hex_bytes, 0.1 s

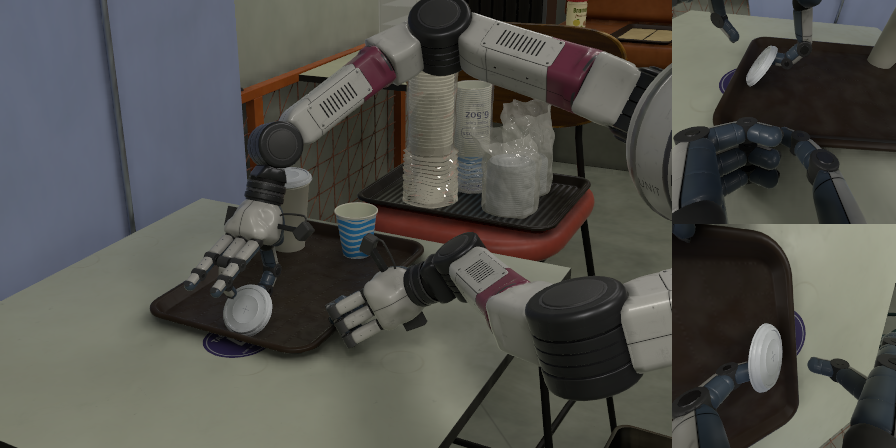R -156 589 1159, -23 89 -39, -45 -45 -77, 49, tips 0 -34 129, 23 103 129, 0 32 131, -23 103 129. L -13 616 1143, -74 52 42, 49 0 87, 0, tips 0 0 145, 23 -11 108, 0 -11 108, -23 -11 108. Camera 648, -1 38 93, 100 3 0

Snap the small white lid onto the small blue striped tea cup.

8007FF7FF800800800AE180081A7FA8008008008007E07F9800800800800801800800800800FD5800800800800800800800800800800800800
